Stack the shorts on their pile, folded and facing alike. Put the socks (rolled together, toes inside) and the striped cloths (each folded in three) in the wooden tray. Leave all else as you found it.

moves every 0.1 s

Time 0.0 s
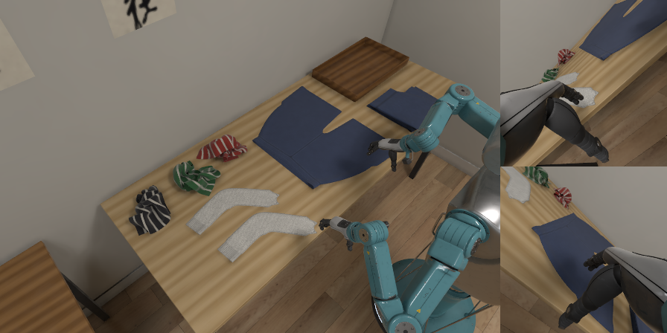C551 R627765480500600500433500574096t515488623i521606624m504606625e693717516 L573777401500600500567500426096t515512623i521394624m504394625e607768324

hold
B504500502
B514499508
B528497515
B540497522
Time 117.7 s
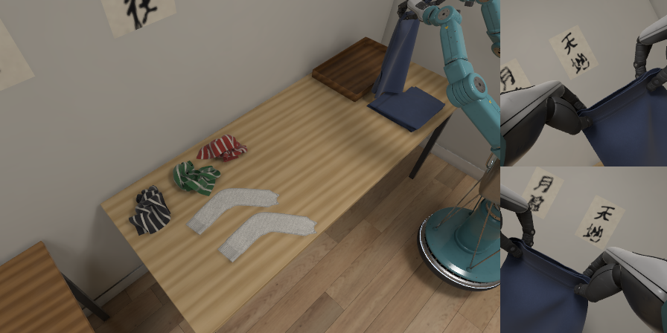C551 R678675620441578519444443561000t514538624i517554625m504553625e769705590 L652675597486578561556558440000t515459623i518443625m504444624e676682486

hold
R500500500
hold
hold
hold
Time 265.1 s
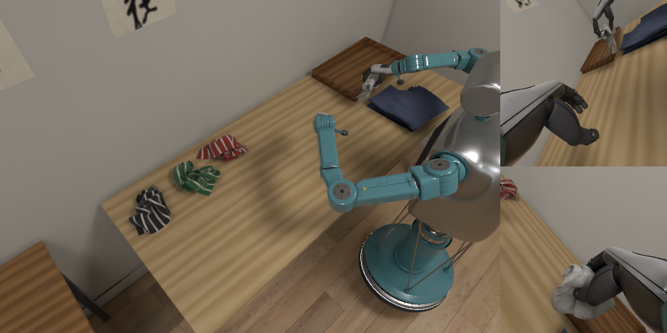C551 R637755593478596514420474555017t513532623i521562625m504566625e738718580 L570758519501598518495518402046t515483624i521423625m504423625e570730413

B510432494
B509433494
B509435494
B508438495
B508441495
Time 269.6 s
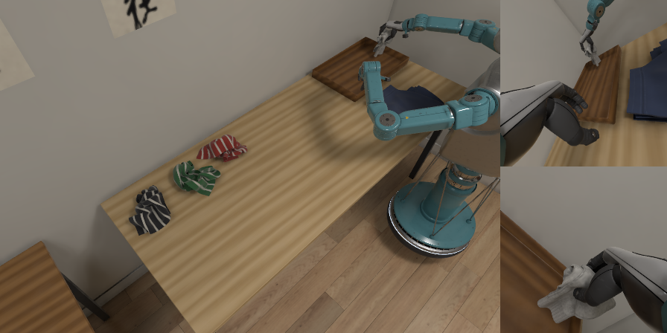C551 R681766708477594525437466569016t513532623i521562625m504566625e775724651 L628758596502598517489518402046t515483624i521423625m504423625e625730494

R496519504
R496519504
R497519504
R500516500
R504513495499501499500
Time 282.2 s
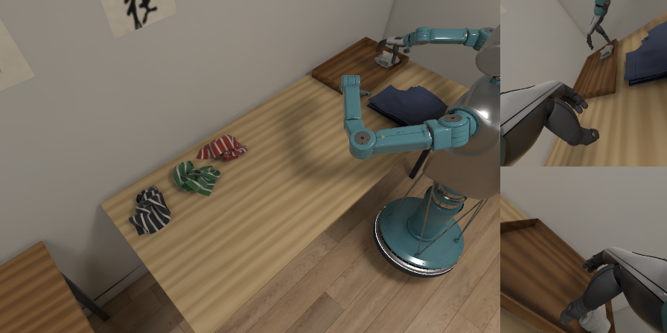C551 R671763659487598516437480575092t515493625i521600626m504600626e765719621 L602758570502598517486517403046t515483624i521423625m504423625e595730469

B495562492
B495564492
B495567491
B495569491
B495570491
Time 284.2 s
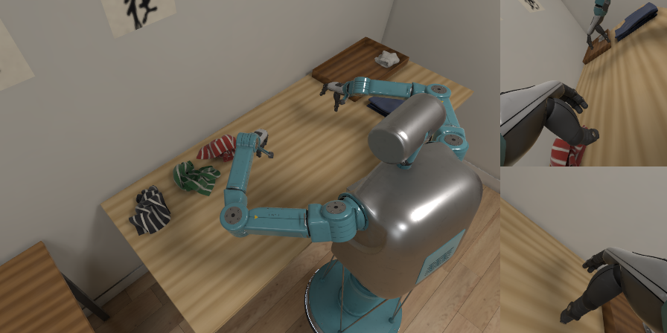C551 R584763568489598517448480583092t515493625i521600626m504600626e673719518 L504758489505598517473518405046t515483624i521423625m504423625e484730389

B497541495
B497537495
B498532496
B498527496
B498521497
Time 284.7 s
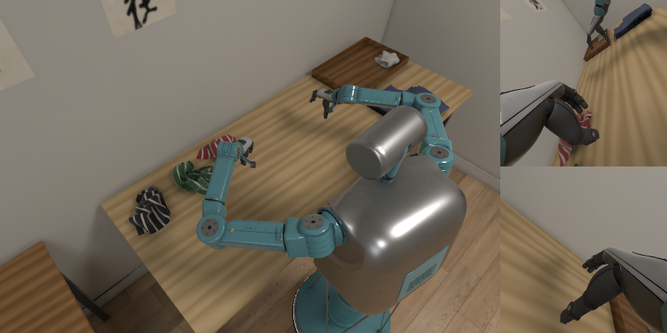C551 R572763556489598517449480584092t515493625i521600626m504600626e660719505 L490758479505598517471518406046t515483624i521423625m504423625e469730380

B499516498
B499511499
B499506499
hold
hold
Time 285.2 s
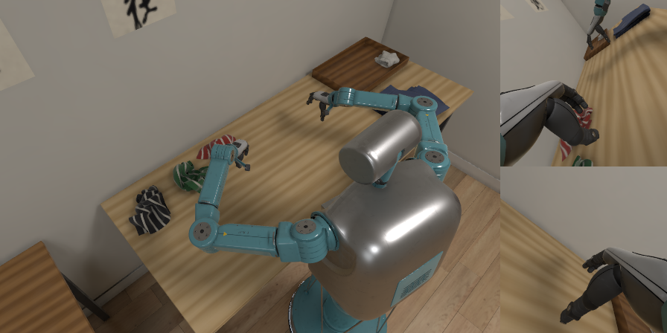C551 R569763553489598517450480584092t515493625i521600626m504600626e656719501 L487758477505598517471518406046t515483624i521423625m504423625e465730377

hold
hold
hold
hold
R500501500 L500501500
R499507500e499523500 L500507500e502516503
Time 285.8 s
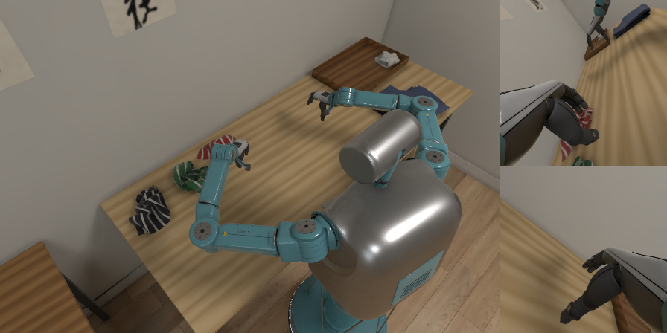C551 R569763554489598517450480584092t515493625i521600626m504600626e656719501 L487758477505598517471518406046t515483624i521423625m504423625e465730377

R499517500e498547500 L500517501e503533505
R500526501499500499500e496558499 L500525502499500500500e502542506
R500526502e495557499 L499525501e502540506
R500521500e494553498 L500521499e501537505
R501514499e494547498 L500514499e500532505
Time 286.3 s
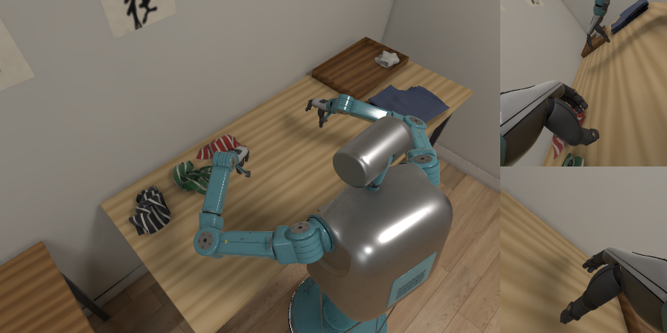C551 R568774554490598517449481584092t515493625i521600626m504600626e654746501 L487768477505599516471517406046t515483624i521423625m504423625e466749380

R501505499501500501500e493534497 L500505500501500500500e501520504
Re495517497 Le502508502
hold
hold
hold
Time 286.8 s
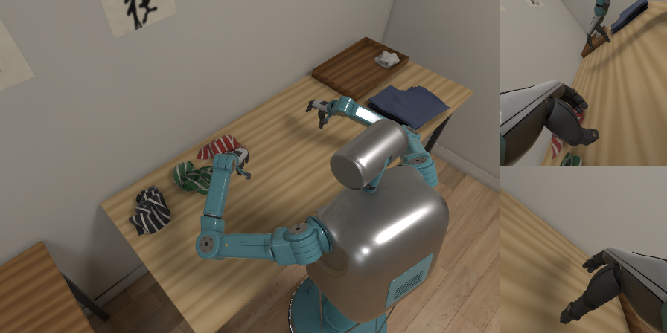C551 R569776553489598517450479584092t515493625i521600626m504600626e652755500 L487770477505598517471518406046t515483624i521423625m504423625e466755381

hold
R485502490503498502500t500503500i500497500m500497500 L495500503504493501500
R471504481506495505500t500503501i500499500m500499500 L488501507507486502500
R464506477507494506500t500501500m500499500 L485502509509483502500
R465506477508494506500t500503500i500498500m500495500 L486501510509483502500
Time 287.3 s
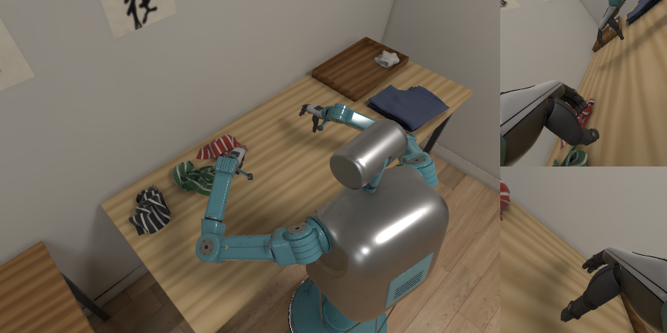C551 R561777549484596522447473580088t515496625i521598626m504599626e649759498 L483771479501597524483523404046t515483624i521423625m504423625e466756378

R464505477508494507500t500502499i500497499 L486501510509483502500
R464505477507494507500t500504499i500495499m500494499 L486501509509483502500
R464506477507494506500t500507500i500492500m500495500 L486502509510482502500
R465506477508493506500t500506500i500495500m500495500e483514493 L486502510510482502500i500501500m500501500
R465506477508493507500i500495500m500495500e483514492 L486502510509483502500
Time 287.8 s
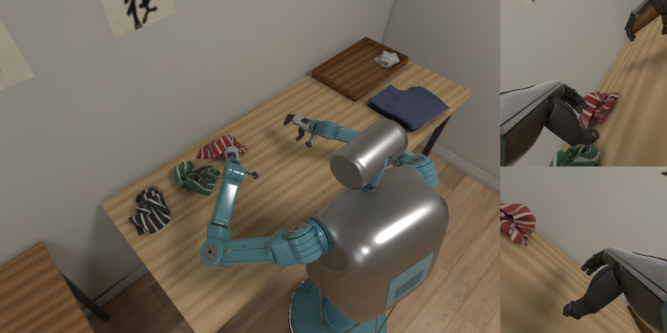C551 R540780535468589533443454568072t515503625i521590626m504591625e640767495 L475771485487591539515541410046t515483624i521423625m504423625e470763378

R465506477508494507500t500503500i500496500m500495500e481515490 L486502510509483503500
R464506477507494507500t500503500i500495500m500495500 L486502510509482503500
R464506477507494506500t500506500i500495500m500495500 L486502510509482502500t501499500
R465505478508494506500t500509500i500495500m500495500 L486502511509483502500
R465506477508494507500t500505500i500495500m500495500 L486502511509483503500t500499500
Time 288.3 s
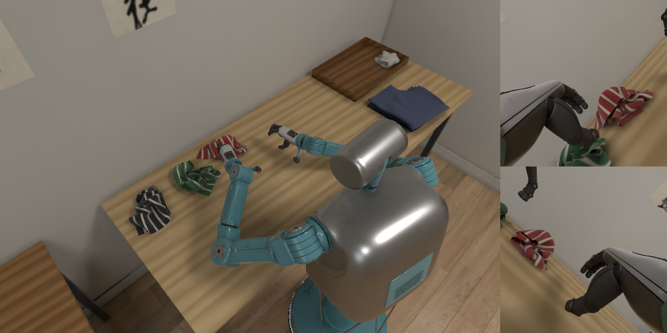C551 R521782523454579540442439554058t515510625i521583625m504583625e628775488 L466772491470583547539555426045t515483624i521424625m504424625e477773383

R465506478508494507500t500503500i500495500m500495500 L487502511509483503500
R467506479507494506500t500503500i500495500m500495500e479509486 L488501510508484503500
R479503486504496504500 L492501506505489502500
Rt500504500
Rt500502500i500498500
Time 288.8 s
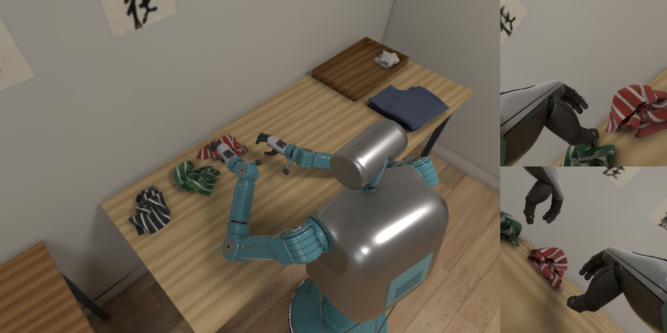C551 R507784515445571543444430544047t515515625i521577625m504577625e620779482 L461772495457577547551564443044t515483624i521424625m504424625e485778390

R500500500t500506499i500495499m500497499
Rt500501500i500499500m500499500
Ri500501500
hold
R501500501m500501500
hold
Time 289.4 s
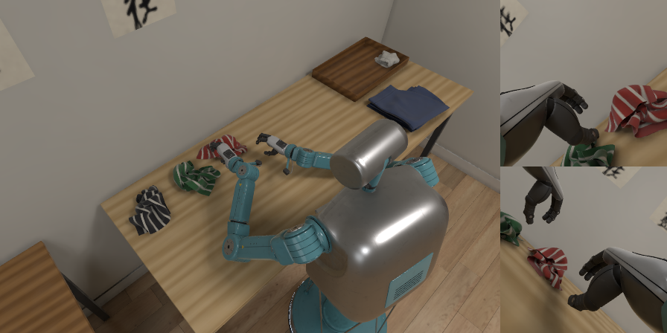C551 R508784515445571543444430544044t515517625i521576625m504576625e620779482 L461772495457577547551564443044t515483624i521424625m504424625e485778390

hold
hold
L495508508501504500500t500502500i500499500m500498500
L491516516501508500500t500503500i500497500m500497500
L490520519501509501500
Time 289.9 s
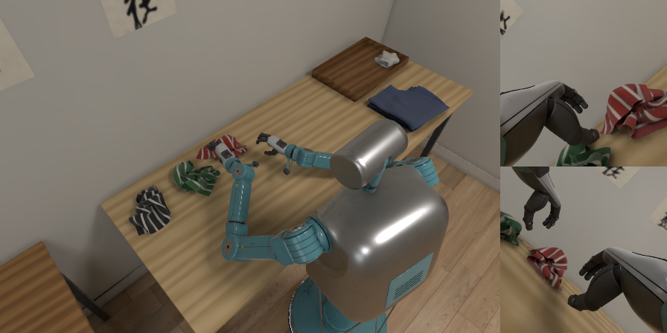C551 R508784515445571543444430544044t515517625i521576625m504577625e620779482 L459776499460576551547565440048t515485624i521422625m504421625e485778390

L490519519502510501500t500503500i500497500m500498500
L490519518502510501500t500503500i500497500m500498500
L489518517502509501500m500498500
L492515514
L495513510500502500500
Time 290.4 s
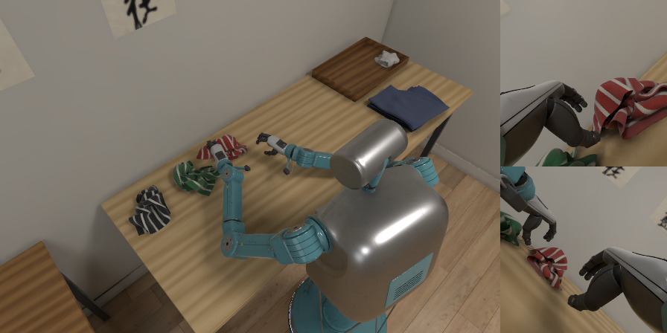C551 R508784515445571543444430544044t515517625i521576625m504577625e620779482 L454785508466574558538567436054t515488624i521419625m504419625e484776392

L496511508
L495511508
L495511508
L496510508
L495507507
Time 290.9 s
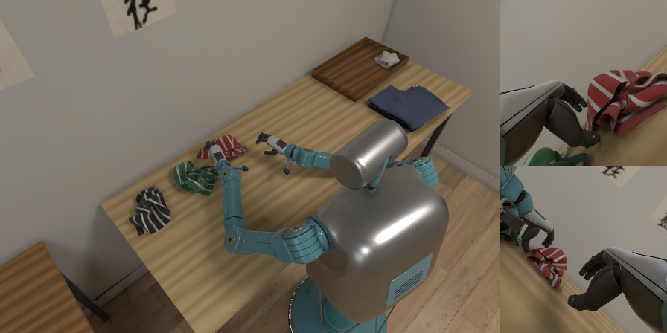C551 R508784515445571543444430544044t515517625i521576625m504577625e620779482 L452791512466575557537567435054t515488624i521419625m504419625e486777396

L494503507
L494501507
L494501507
L494501506
L494501506
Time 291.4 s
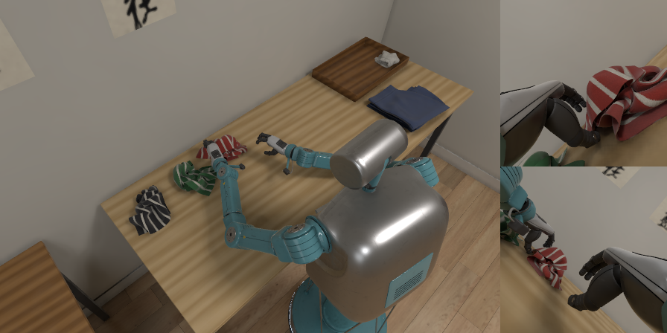C551 R508784515445571543444430544044t515517625i521576625m504577625e620779482 L448792515466575557537567435054t515488624i521419625m504419625e487775400

L494501507
L494501506
L496501504
hold
hold
hold
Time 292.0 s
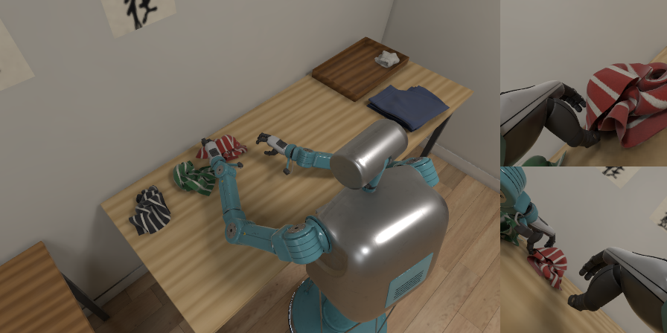C551 R508784515445571543444430544044t515517625i521576625m504577625e620779482 L447792518466575557537566435054t515487624i521419625m504419625e487773403

L496501501t501501501
L493501503
L492500505
L492501505
L492501504t499502500
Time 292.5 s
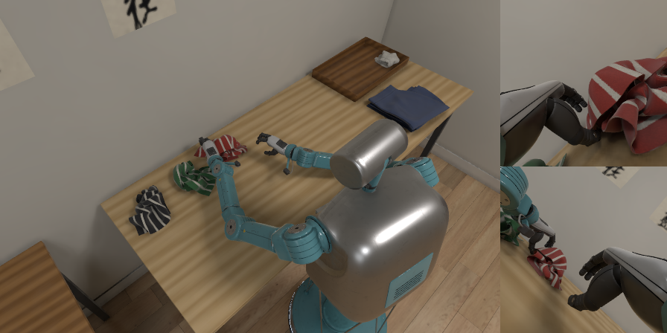C551 R508784515445571543444430544044t515517625i521576625m504577625e620779482 L443792519466575557537566435053t516486625i521419625m504419625e487771405

L491501502
L490500502t498503500
L490500502
L491500502
L492500502
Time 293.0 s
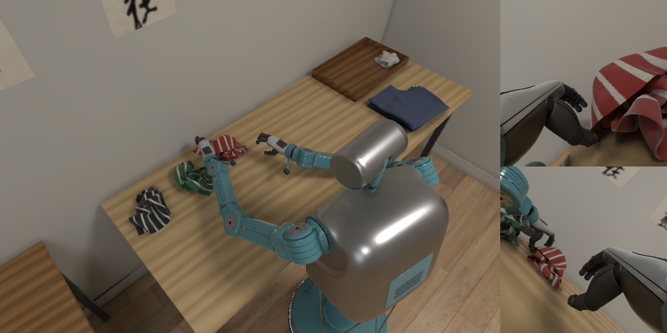C551 R508784515445571543444430544044t515517625i521576625m504577625e620779482 L439792520466575557537566435054t515487625i521419625m504419625e486768408

L492501502t499503499
L491500502
hold
hold
Lt499501500
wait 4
L500501501t499500500
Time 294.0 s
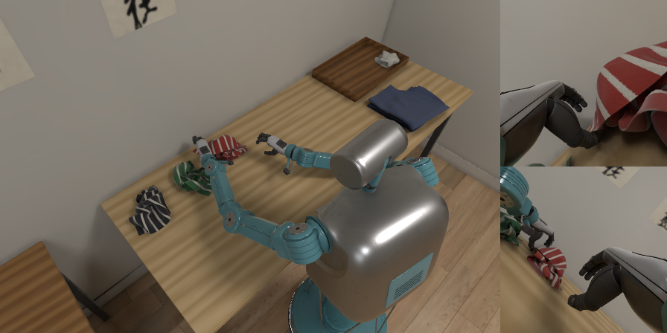C551 R508784515445571543444430544044t515517625i521576625m504577625e620779482 L436792521466575557537566435055t515489624i521419625m504419625e486766410

hold
Lt499500501
hold
Lt500500501
hold
L500501500501500500500t501500500i500501500
L500502499t501494499i500504500m500502500
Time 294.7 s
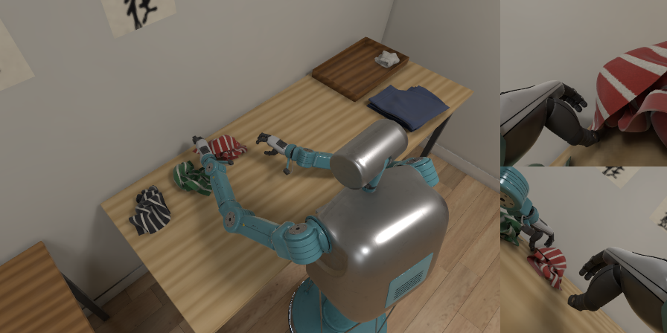C551 R508784515445571543444430544044t515517625i521576625m504577625e620779482 L436792521466575557537566435054t514487625i521419625m504419625e486766410

L501502498501500501500t501489499i500508500m500504500
L501502498t501482497i500512499m500507499
L502501498i500510499m500507499
L502501498501500500500t500503500i500500501m500501500
L501501498t499505502i500500501m500503501
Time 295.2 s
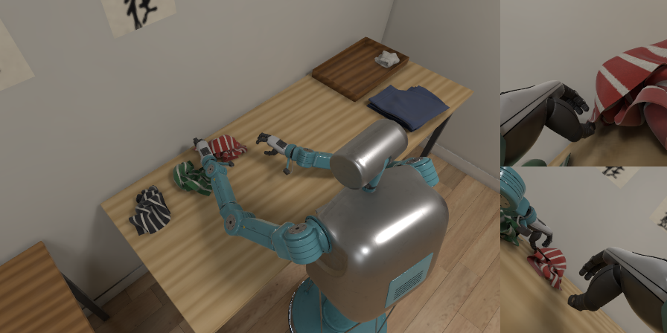C551 R508784515445571543444430544044t515517625i521576625m504577625e620779482 L437793520466574558537568436028t516471622i521430625m504426624e487768409

L501502498501500501500m500503501
L501502497501500501500t500498501i500504500
L502502498m500505500
L501501498501500500500t500496500i500505500m500505500
L501501498501500500500m500505500
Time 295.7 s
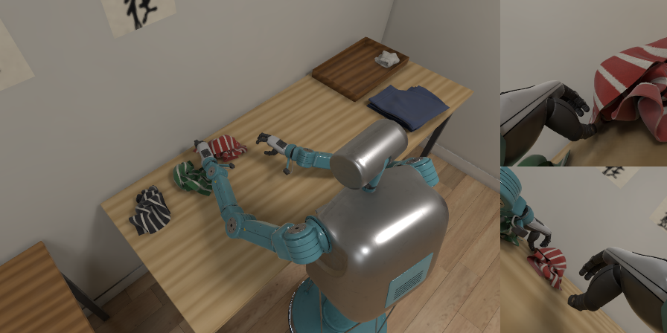C551 R508784515445571543444430544044t515517625i521576625m504577625e620779482 L437793519465572560536569437027t515474625i521433625m504431625e487770407

L501501498501500501500t500496500i500504500m500505500
L501501498501500501500t500496499i500503499m500501499
Lt501491498i500506499m500502499
L501501498501500500500t500497500i500503500m500504500
L501501498t500498501i500503501m500504501
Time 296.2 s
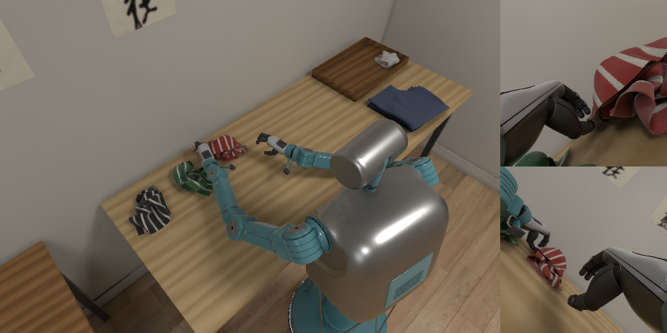C551 R508784515445571543444430544044t515517625i521576625m504577625e620779482 L438794518465571561536570439013t516466623i521439625m504436625e488772406

L501502498t499499501i500502501m500504501
L500501499501500501500t500497500i500504500m500505500
L501501498t500497499i500503499m500502499
L501501498t501492498i500506498m500503499
L501501498t500496500i500505500m500505500
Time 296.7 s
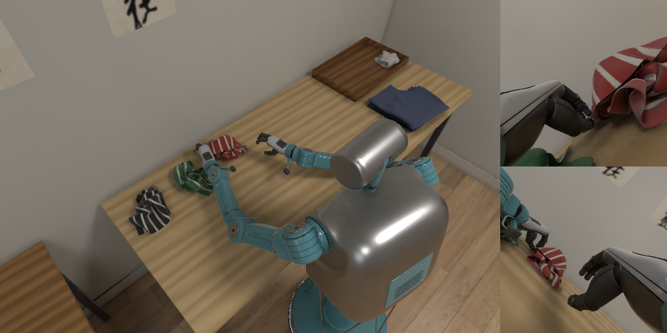C551 R508784515445571543444430544044t515517625i521576625m504577625e620779482 L438794517464570562535571439005t516463624i521444625m504442625e489774405

L501501499501500500500i500503501m500504501
Lt499499501i500503501m500504501
L500500500t500497500i500506499m500505500
Lt500495500i500507499m500506500
Lt500494499m500506499
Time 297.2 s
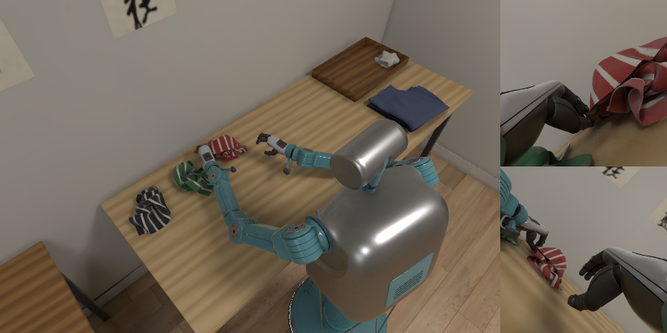C551 R508784515445571543444430544044t515517625i521576625m504577625e620779482 L439795517464570562535572440000t515461625i522447626m504449626e490774405

Lt500494499i499504498m500501499
Lt501487496i499509497m500503498
Lt502479492i498514494m501505497
Lt503476490i498516493m501506497
hold
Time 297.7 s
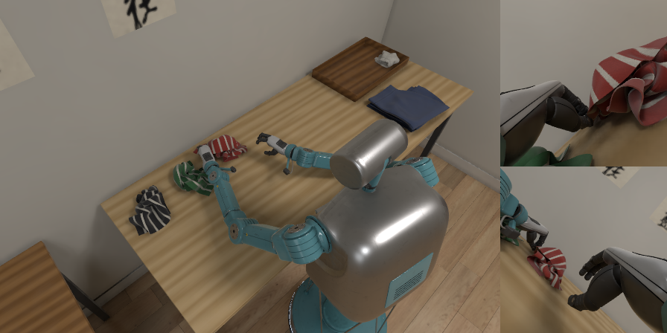C551 R508784515445571543444430544044t515517625i521576625m504577625e620779482 L439795517464570562535572440000t515460625i522449626m505454624e490774405

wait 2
Li495515494
hold
L500495498
L502487495
L503482492e485496485
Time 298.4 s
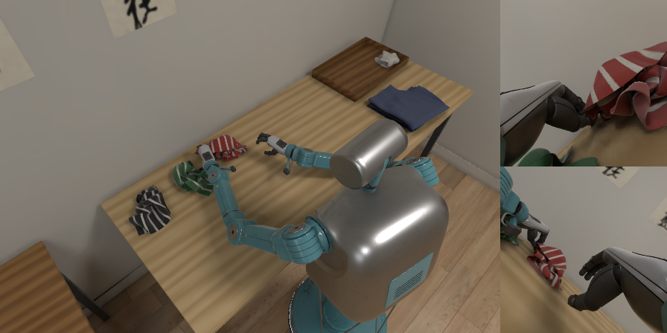C551 R508784515445571543444430544044t515517625i521576625m504577625e620779482 L439792516464570562535572440000t515458624i526451625m505454624e488774403

L504481491
L504480489500499500500
L505481486501497501500
L505481484502495502500
L505480483503494502500
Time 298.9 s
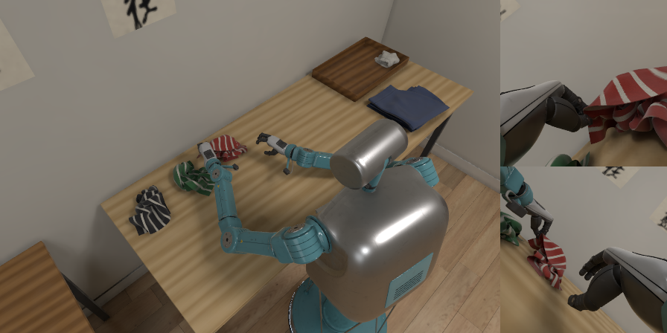C551 R508784515445571543444430544044t515517625i521576625m504577625e620779482 L441782509460568562536573442000t515458624i526451625m505454624e484775395

L505480483503495502500
L505481483503495502500
L503485487502495501500
L502493494
hold
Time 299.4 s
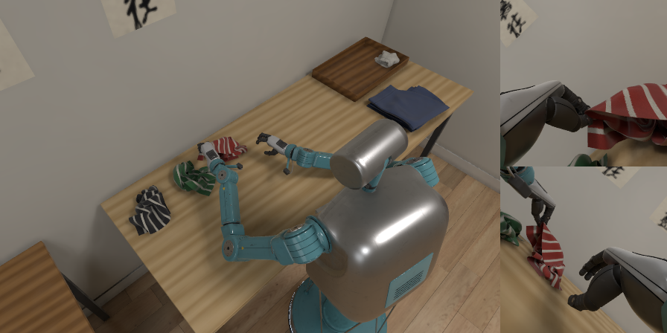C551 R508784515445571543444430544044t515517625i521576625m504577625e620779482 L443773502454565561539576448000t515457624i526451625m505454624e485778390

hold
hold
hold
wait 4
R496499498496501506500 L502493501
R492498496492503513500t500502500 L504486502
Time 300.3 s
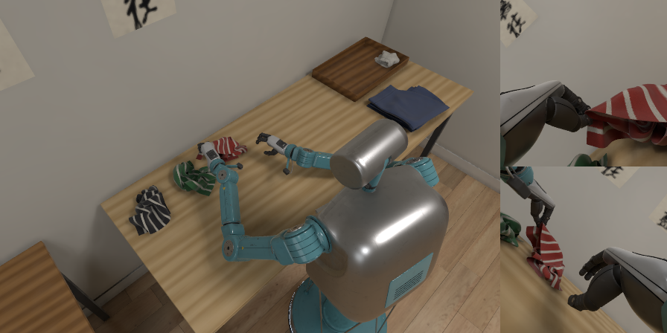C551 R507783515443570542446429546044t515517625i521576625m504577625e620780481 L443773502454565561539576448000t515457624i526451625m505454624e485778390

R491498495490504516500t500501500m500499500 L505483502
R491498495490504516500m500501500 L505484502
R490498496490504515500i500499500m500499500 L506483502
R490499495490504515500t500501500i501500500m500501500 L506483502
R490499494490504516500i500499500m500498500e486510473 L505483502e494492503
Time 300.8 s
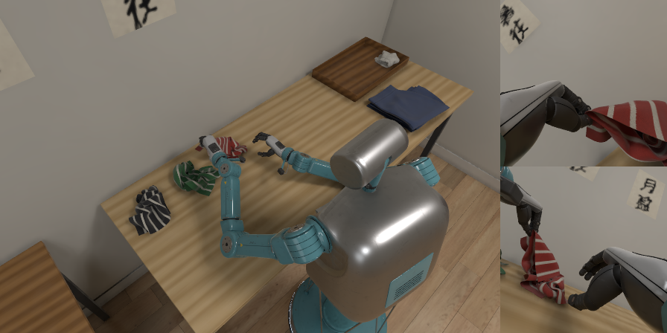C551 R502782513429561535467427560043t515518625i521576625m504576625e615786471 L446764503454565561539576449000t515457624i526451625m505454624e483775392

R501500502500501500500i500499500m500499500 L498505500e501501498
hold
R500500501500500500500
hold
hold
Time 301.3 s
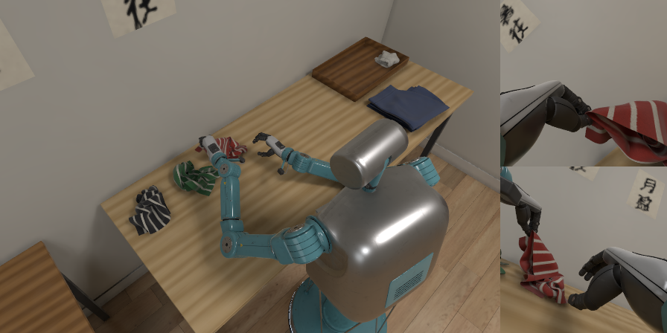C551 R502782513429561536467427560041t516519625i521575625m504575625e615786471 L446765503454565561539576448000t515457624i526451625m505454624e483775392

hold
hold
hold
R500500500
hold
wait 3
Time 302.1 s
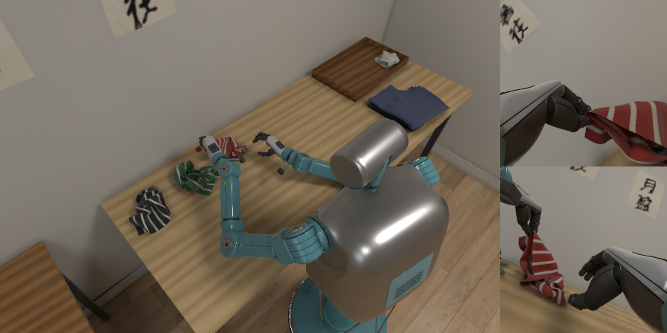C551 R502782513430561536467427560041t516519625i521575625m504575625e615786471 L446765503454565561539576448000t515457624i526451625m505454624e483775392

Re504492515
Re507484527
R500500501e507478531
Re504475529
Re503473528
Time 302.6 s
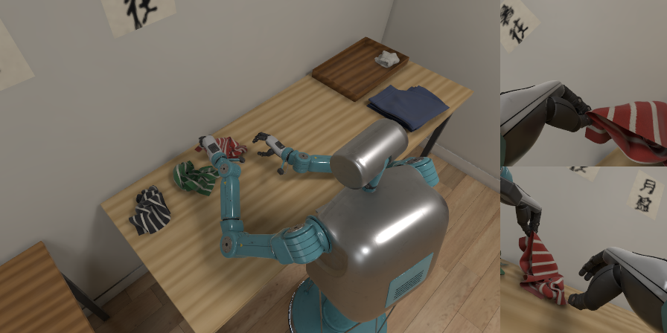C551 R502781513429561536467427560041t516519625i521575625m504575625e617778482 L446765503454565561539576449000t515457624i526451625m505454624e483775392

Re501472526
Re499470524
Re497469522
Re495468520
Re493467517
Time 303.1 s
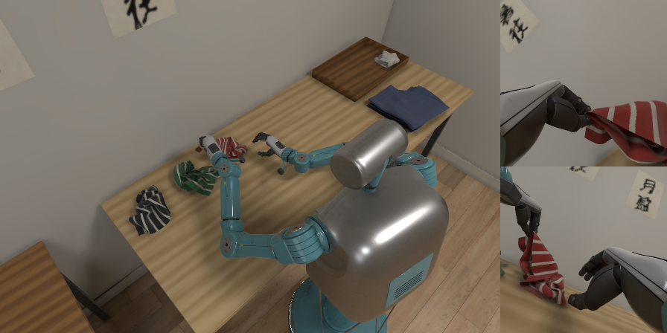C551 R502782513429561536467427560041t516519625i521575625m504575625e616762494 L446765503454565561539576448000t515457624i526451625m505454624e483776392

Re491466514
Re493476509
hold
hold
hold
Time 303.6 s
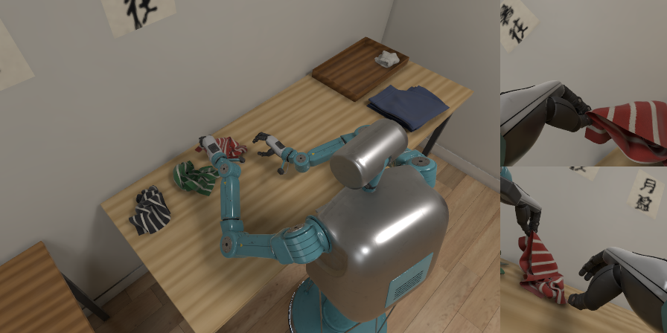C551 R502782513430561536467427560041t516519625i521575625m504575625e613753498 L446765503454565561539576448000t515457624i526451625m505454624e483776392

hold
Le492493497
Le483484494
Le479478493
Le479477494
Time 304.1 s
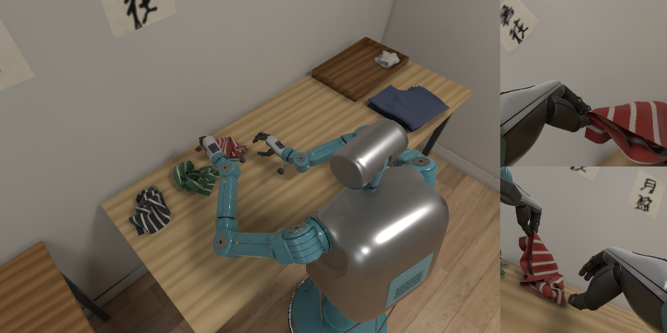C551 R502781513430561536467427560041t516519625i521575625m504575625e613753498 L446765503454565561539576449000t515457624i526451625m505454624e478770390

Le481476495
Le483475497
Le484475498
Le486475499
Le488477500
